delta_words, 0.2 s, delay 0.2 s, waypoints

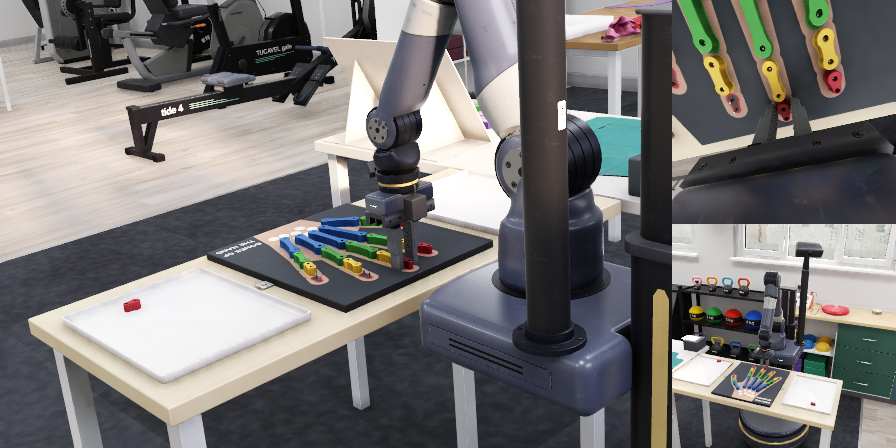R 58 548 1414, 0 100 0, 75 0 66, 22. Base. Camera 1375, -3 32 95, 100 10 0

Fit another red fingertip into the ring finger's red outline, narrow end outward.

R right 1 open 1 B500500500
